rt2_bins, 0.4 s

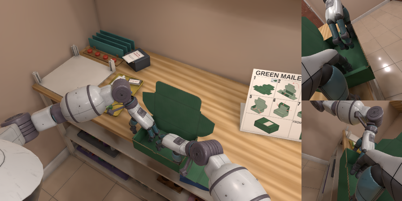R 642 -38 851, 3 24 -97, 30 92 23, 65, tips 20 16 153, 30 101 155, 6 102 155. L 688 126 828, -2 11 -99, -15 98 11, 60, tips 21 -19 153, 31 -102 155, 5 -97 154. Base. Camera 156 -316 1770, 56 40 -72, 55 -84 -4

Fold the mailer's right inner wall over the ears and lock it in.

0 127 128 128 128 128 127 110 129 127 128 128 128 128 128 128 128 128 128 128 128 128 128 126 128 128 128 127 130 128 128 128 128 128 128 128
